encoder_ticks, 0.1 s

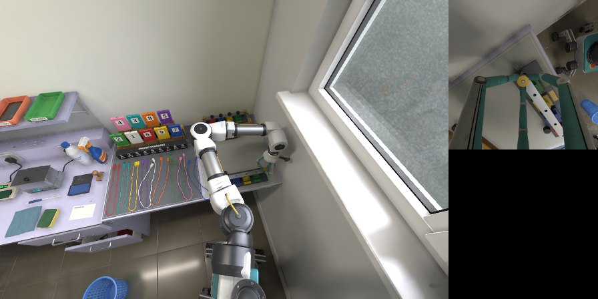R joints 102 57 89 113 -91 -85 145, -116 -580 65, 0 0 -100, 70 71 0, 22, tips 0 -17 199, 15 9 199, -15 8 200. Torso joints 263. Base. Head -84 56. Camera 82 -82 995, 6 -55 -83, -99 -11 0
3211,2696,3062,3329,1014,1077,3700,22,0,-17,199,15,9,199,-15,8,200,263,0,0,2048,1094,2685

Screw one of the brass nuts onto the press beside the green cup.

3210,2696,3061,3330,1013,1076,3849,7,0,-7,196,1,1,194,-2,-1,195,263,0,0,2048,1095,2685
